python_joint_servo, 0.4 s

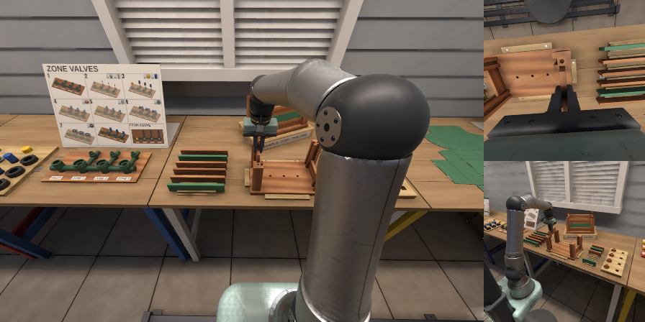R joints -5 17 8 97 -2 67 14, 520 95 1005, -1 0 -100, 1 100 0, 10. Torso joints 432. Base. Camera 14 151 1446, 71 1 -71, 1 -100 0
arm.servo_j([-0.081, 0.293, 0.139, 1.685, -0.039, 1.172, 0.236])
arm.gripper.move(0.010)
torso.move(0.432)
base.move(0.000, 0.000, 0.000)

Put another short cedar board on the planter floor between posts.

arm.servo_j([-0.088, 0.370, 0.132, 1.799, -0.053, 0.983, 0.247])
arm.gripper.move(0.000)
